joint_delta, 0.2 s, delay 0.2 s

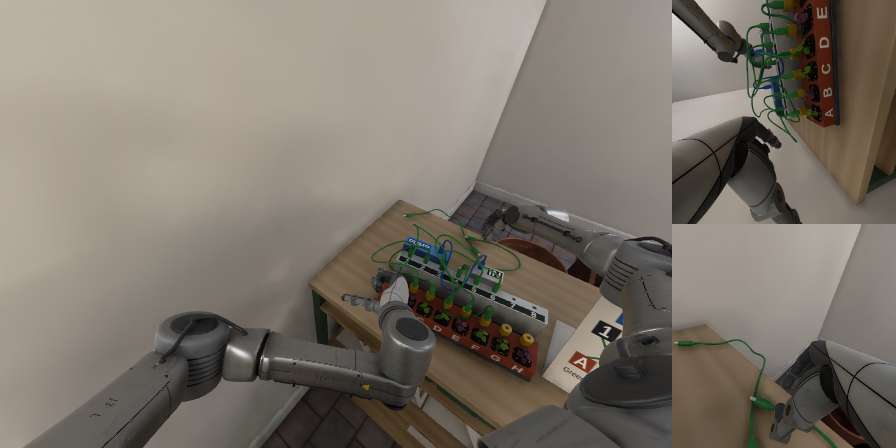R joints 26 67 -41 52 94 -24 21, 626 -742 41, 26 31 -91, 79 -61 1, 12, tips 16 31 122, 18 71 124, 7 47 80, -11 43 71. L joints 58 -5 -96 96 -12 -96 26, 477 -225 163, 80 37 -48, -39 92 5, 73, tips 9 10 133, 16 -112 134, 7 -47 80, -11 -43 71. Torso joints 809. Base. Head -19 42. Camera 134 -32 714, 70 -24 -67, -32 -95 0

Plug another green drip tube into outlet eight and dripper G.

R499503496508493503512499t501500500i500500499m500500500r500500500 L500500500500500500500501t500500500i500500500m500500500r500500499 B500500500 E501500
